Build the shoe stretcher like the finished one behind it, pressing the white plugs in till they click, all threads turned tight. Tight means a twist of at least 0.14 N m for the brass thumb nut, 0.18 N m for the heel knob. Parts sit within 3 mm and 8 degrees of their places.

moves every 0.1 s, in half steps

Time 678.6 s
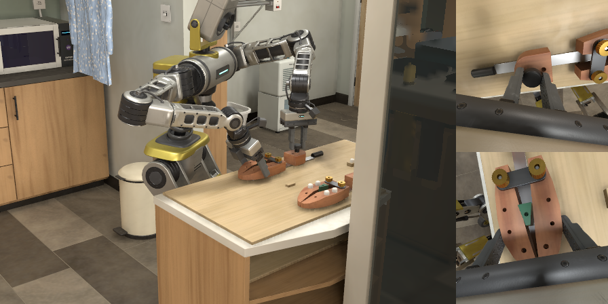C519 R525671695538587532564500423086e438609651 L559663724500600501402500482028e567588792

L500500500499618501500e507514504
L500500500499618501500
L500500500500618503500
L500500500501618501500
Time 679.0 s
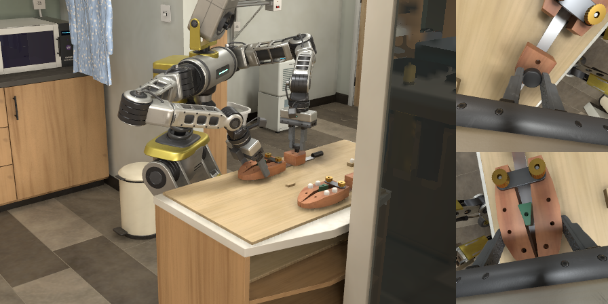C519 R525671695538587532564500423086e438609651 L559663724500600500423500564028e569591793

L500500500501616501500
L500500500501616501500
L500500500501618501500
L500500500500618500500
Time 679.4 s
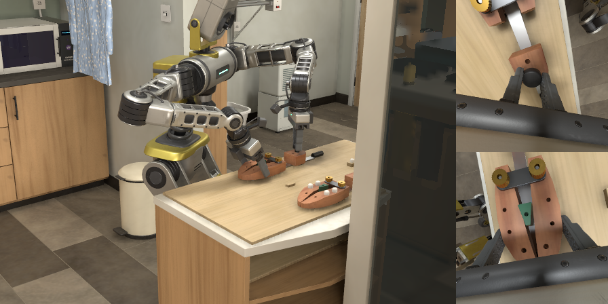C519 R525671695538587532564500423086e438609651 L559663724500600500499500600028e570595794

L500500500500618500500e501506501
L500500500501616501500
L500500500500616500500
L501500501500618500500
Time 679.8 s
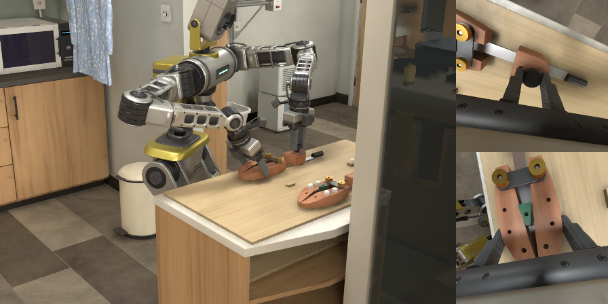C519 R525671695538587532564500423086e438609651 L559663724500600500575500566028e570597794

L501500501500610500500
L501500501500570500500
hold
hold
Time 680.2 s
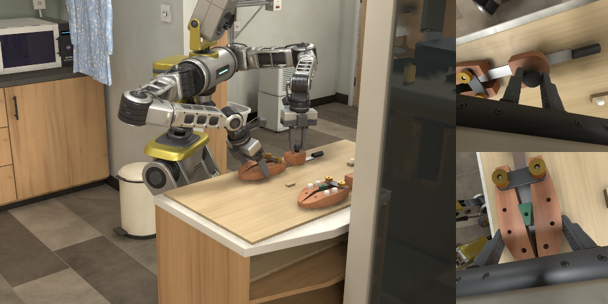C519 R525671695538587532564500423086e438609651 L559663724500600500598500518028e571599794

hold
L501500501500452500510
L501500501500402500500
L501500501501382499500e497486500
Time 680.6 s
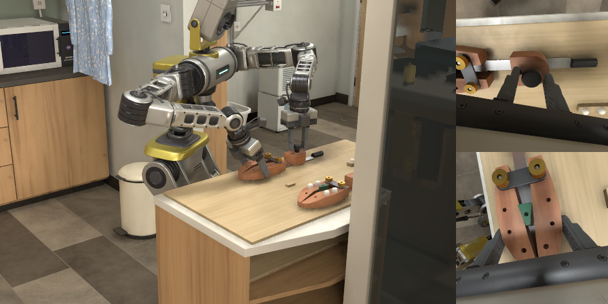C519 R525671695538587532564500423086e438609651 L559663724500600500591500540038e571598794

L497500500500382500500
L499498499500384500500
L500500500500384500500e496482499
L499500499500382500500
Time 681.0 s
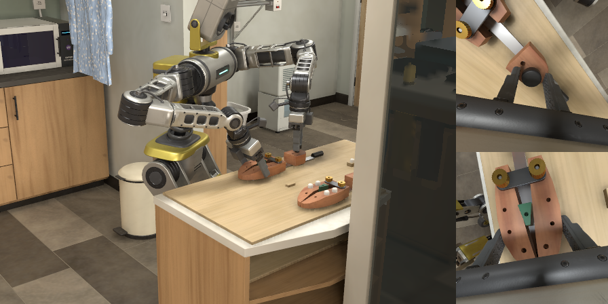C519 R525671695538587532564500423086e438609651 L559663724500600500517500599038e570595794

L499500499500382500500
L500500500500382500500
L500500500500384500500
L499500501500384500500
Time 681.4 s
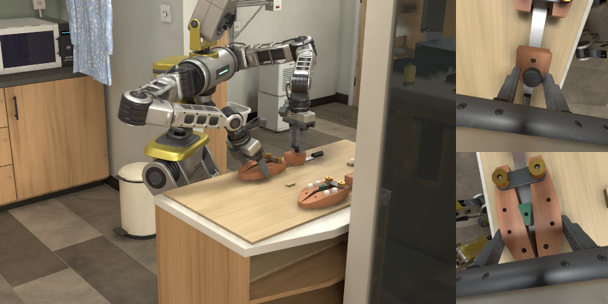C519 R525671695538587532564500423086e438609651 L559663724500600500435500576038e569592793

L499500501500382500500e494482497
L500500500500382500500
L500500500500384500500
L500500500500384500500
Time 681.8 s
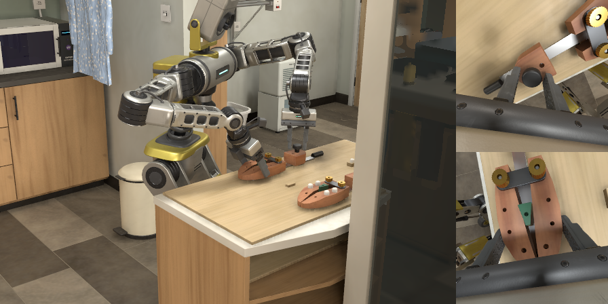C519 R525671695538587532564500423086e438609651 L559663724500600500400500500038e568589793

L500500500500382500500e490476496
L499500499500382500500
L499498499500384500500
L500500500500384500500
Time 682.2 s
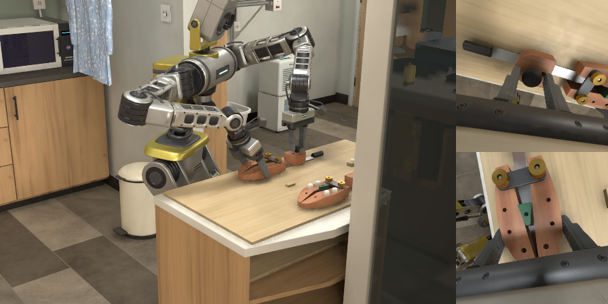C519 R525671695538587532564500423086e438609651 L559663724500600500428500431038e565584792

L501500501500382500500
L500500500500382500500
L499500499500384500500e480472486
L500500500503384500500
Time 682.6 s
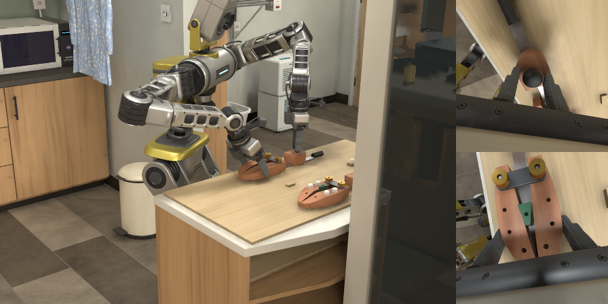C519 R525671695538587532564500423086e438609651 L559663724500600500517500401038e562579790

L500500500501382501500
L500500500500382500500
L500500500500392500500
L500500500500432500500
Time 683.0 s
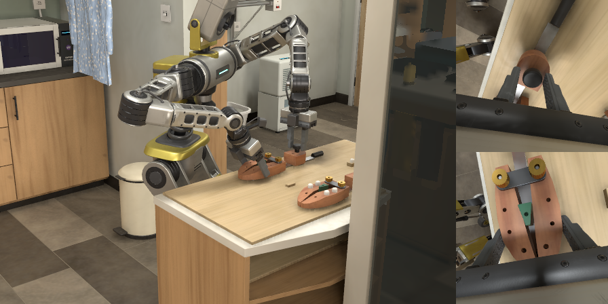C519 R525671695538587532564500423086e438609651 L559663724500600500585500448038e558574787

L500500500500474500500
hold
hold
L500500500500550500462
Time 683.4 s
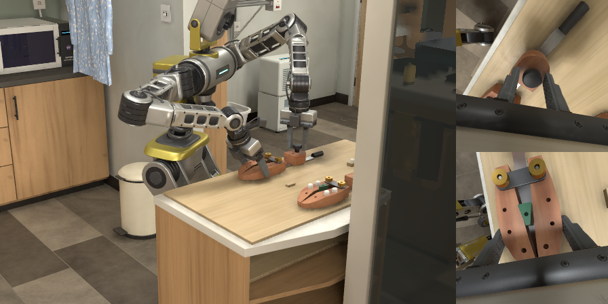C519 R525671695538587532564500423086e438609651 L559663724500600500591500458038e557573787

L500500500500598500500
L501500501500616500500
L501500501500618500500
L501500501500618500500
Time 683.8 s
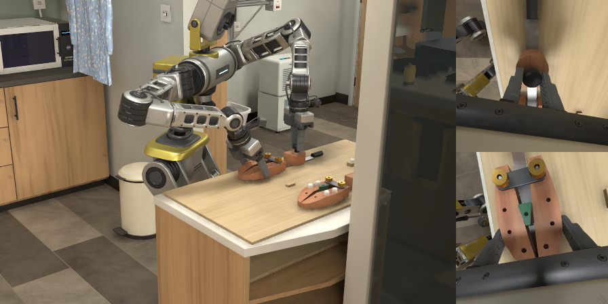C519 R525671695538587532564500423086e438609651 L559663724500600500545500410028e562578789

L501500501500616500500
L503500500500616500500
L503500500500618500500
L503500500500618500500
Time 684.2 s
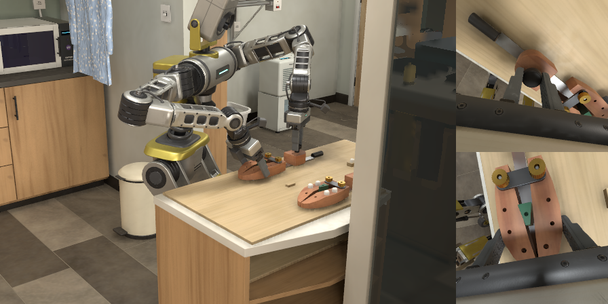C519 R525671695538587532564500423086e438609651 L559663724500600500450500413028e565584791

L501500501500616500500
L501500501500616500500e507514504
L501500501500618500500
L500500500499618501500
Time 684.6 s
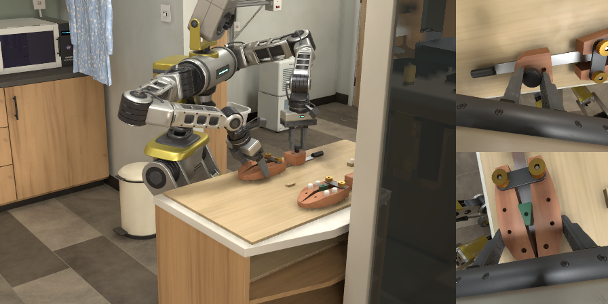C519 R525671695538587532564500423086e438609651 L559663724500600501402500482028e567588792

L500500500499618501500
L500500500500618500500
L500500500500618500500
L500500500500616500500
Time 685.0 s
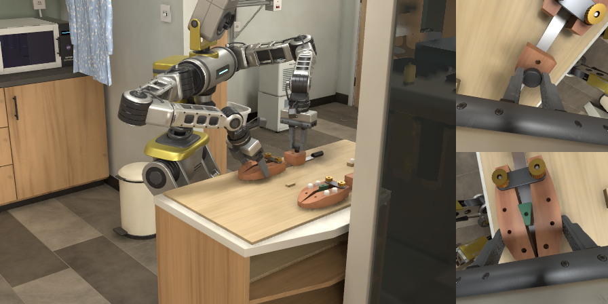C519 R525671695538587532564500423086e438609651 L559663724500600500423500564028e569592793

L500500500500616500500
L500500500500618500500e503508503
L500500500500618500500
L500500500500618500500
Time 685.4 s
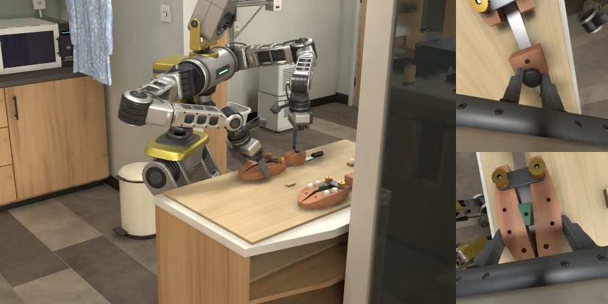C519 R525671695538587532564500423086e438609651 L559663724500600500499500600028e570595794

L500500500500618500500
L501500501500618500500
L501500501500618500500
L501500501500618500500
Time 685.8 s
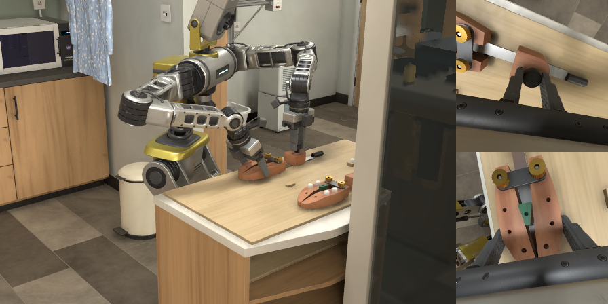C519 R525671695538587532564500423086e438609651 L559663724500600500576500565028e570598794

L501500501500608500500
L501500501500568500500
L501500501500526500500
hold
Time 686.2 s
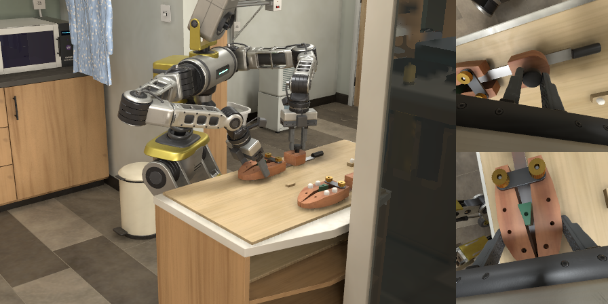C519 R525671695538587532564500423086e438609651 L559663724500600500598500517028e571599794

hold
L501500501501450501510e497488497
L501500501501402501500
L500500500500384500500
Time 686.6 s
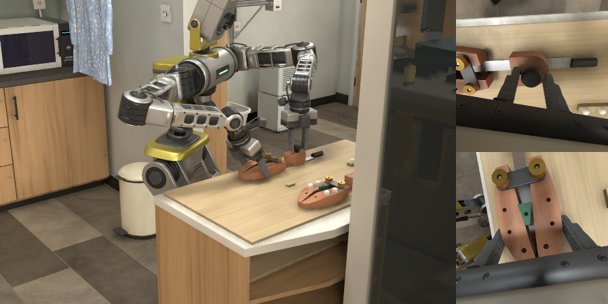C519 R525671695538587532564500423086e438609651 L559663724500600500587500550038e570598794

L497500500500382500500
L497500500500382500500
L500500500500384500500
L500500500500384500500
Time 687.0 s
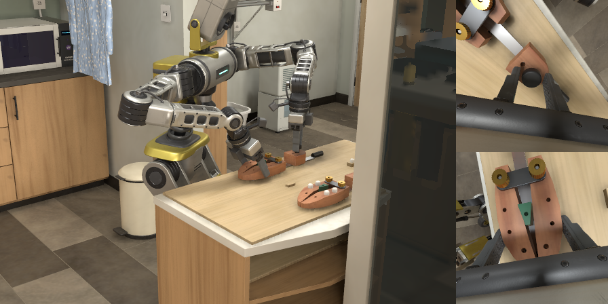C519 R525671695538587532564500423086e438609651 L559663724500600500518500598038e570596794

L500500500500384500500e496482499
L499500499500384500500
L499498499500384500500
L500500500500382500500
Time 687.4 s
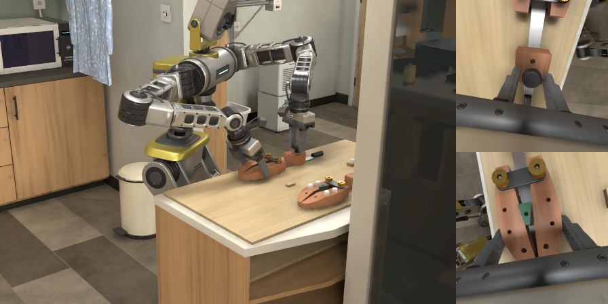C519 R525671695538587532564500423086e438609651 L559663724500600500437500578038e569592793

L500500500500382500500
L500500500500384500500
L500500500500384500500e491478494
L500500500500384500500
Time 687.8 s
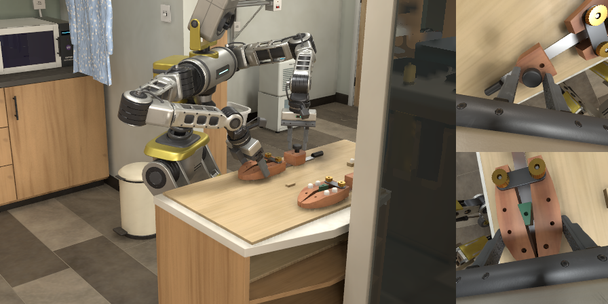C519 R525671695538587532564500423086e438609651 L559663724500600500400500502038e568589793

L499500501500384500500
L499500501500384500500
L500498500500384500500
L500500500500382500500
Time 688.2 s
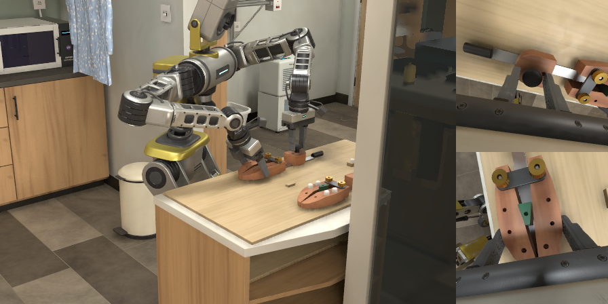C519 R525671695538587532564500423086e438609651 L559663724500600500426500433038e566585792

L500500500500382500500
L500500500500384500500e483474489
L500500500500392500500
L500500500500432500500
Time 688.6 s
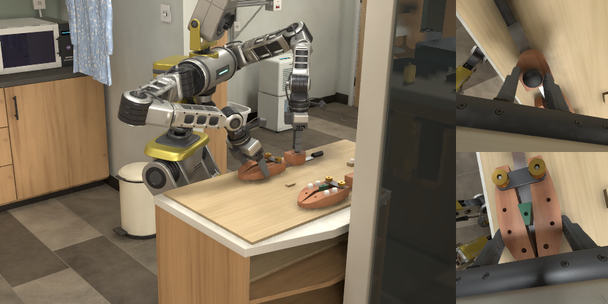C519 R525671695538587532564500423086e438609651 L559663724500600500503500400038e563580790

L500500500501474501500
hold
hold
R500500500500500500490 L500500500500550500462
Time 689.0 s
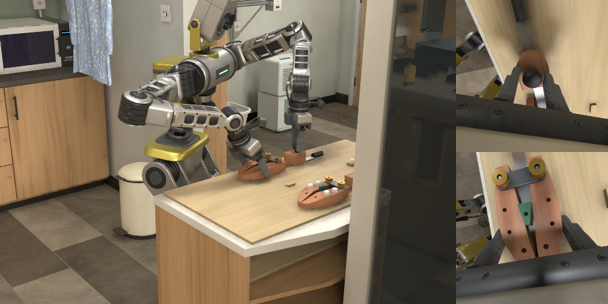C519 R525671695538587532564500423086e438609651 L559663724499600500524501403038e562579790

L500500500499600499500
L500500500499618499500
L500500500500618500500
L500500500499618501500
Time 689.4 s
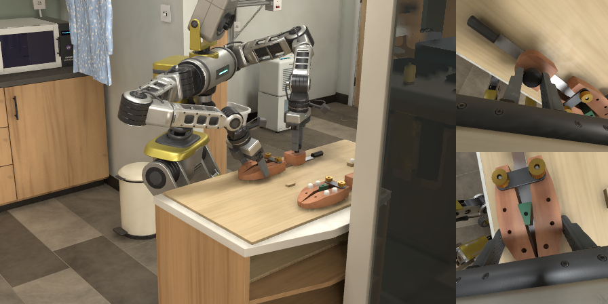C519 R525671695538587532564500423085e438609651 L559663724500600501447501415028e565584791

L500500500499620501500
L500500500500620500500e509516506
L500500500499618501500
L500500500499618501500
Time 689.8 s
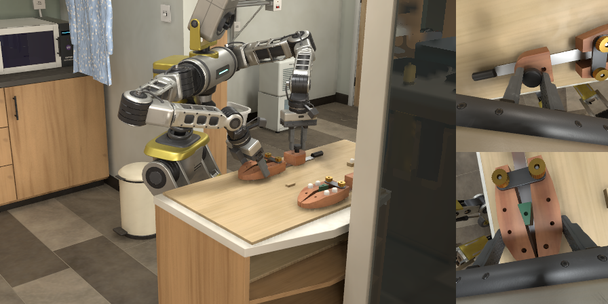C519 R525671695538587532564500423085e438609651 L559663724500600500403500476028e568588793

L500500500500618500500
L500500500500618500500
L500500500500620500500
L500500500500620500500
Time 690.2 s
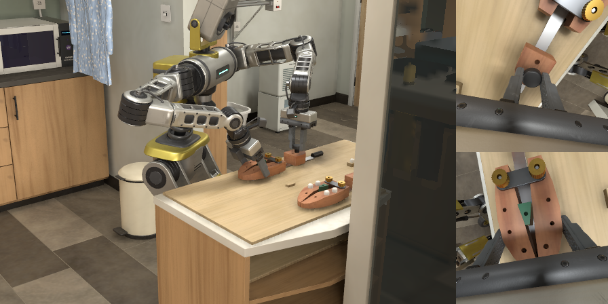C519 R525671695538587532564500423085e438609651 L559663724500600500427500568028e569593794

L500500500501618501500e501510499
L500500500501618501500
L500500500500620500500
L500500500500620500500
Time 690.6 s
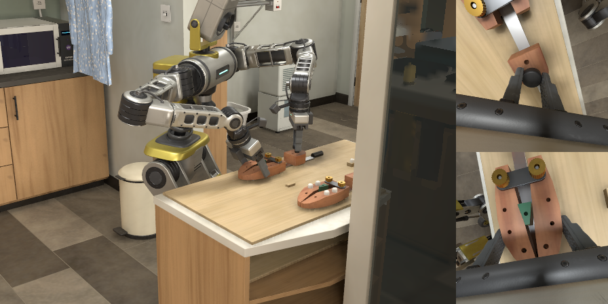C519 R525671695538587532564500423085e438609651 L559663724500600500506500600028e570595794

L500500500501618501500
L500500500500618500500
L500500500500620500500
L500500500500622500500
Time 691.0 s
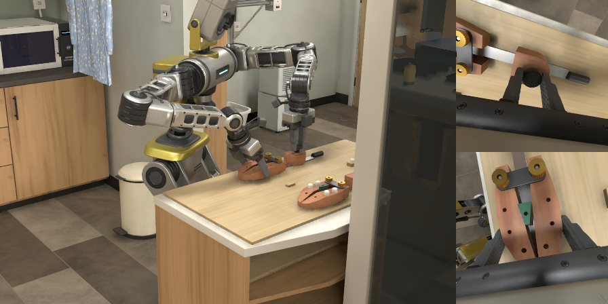C519 R525672695539587532564500423085e438609651 L559663724500600500580500560029e570598794

L500500500500614500500e500502500
L499500501500574500500
L499500501500532500500
hold
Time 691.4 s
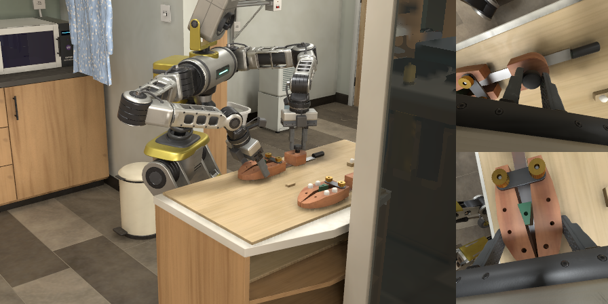C519 R525672695539587532563500422085e438609651 L559663724500600500599500512029e571599794

L499500499
hold
hold
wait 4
R500500500500498500521 L499498499500502500510
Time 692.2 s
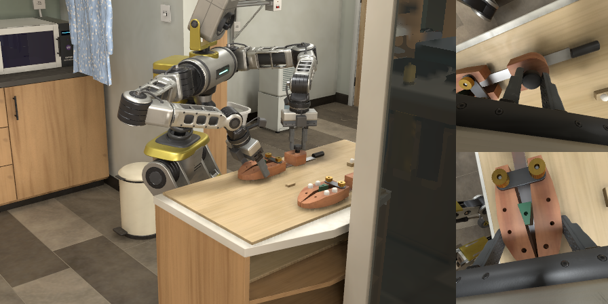C519 R525672695539587532563500422085e438609651 L559663724500600500599500510028e571599794

hold
L500496500
L501494501
hold
